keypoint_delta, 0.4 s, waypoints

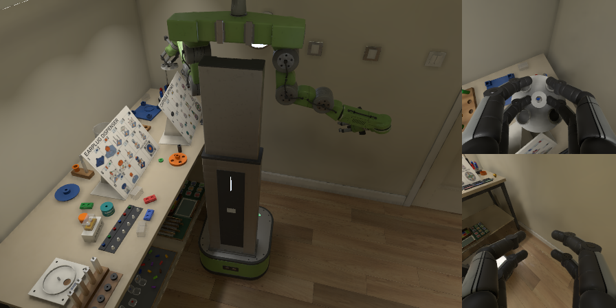R 605 991 1420, -37 54 76, 90 0 44, 40, tips 18 -28 147, 18 28 146, -18 28 146, -18 -28 147. L -412 830 1927, -47 77 43, 67 0 74, 21, tips 18 19 147, 18 -19 147, -18 -19 147, -18 19 147. Base. Camera 1150, -1 64 77, 100 1 0

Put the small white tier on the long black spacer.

R500500499496500499504500503t500501500i500500500m500500500r500500499 L518524522485498490496498492t500500500i500500500m500510496r500488495 B500500500
